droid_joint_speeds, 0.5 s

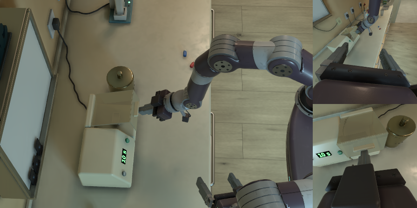R joints 8 56 30 82 -1 -41 -4, 611 -264 127, 78 -10 -61, -8 -100 6, 0. L joints 17 31 30 130 -78 -72 149, 363 64 296, 41 -85 -33, -90 -30 -32, 94. Torso joints 937. Camera 455 665 1721, 6 -51 -86, -100 -6 -3

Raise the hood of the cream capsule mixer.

[-0.02, -0.37, -0.13, 0.14, 0.02, 0.36, 0.00, 1.00, 0.00, 0.00, 0.00, 0.00, 0.00, 0.00, 0.00, 0.00, 0.000]
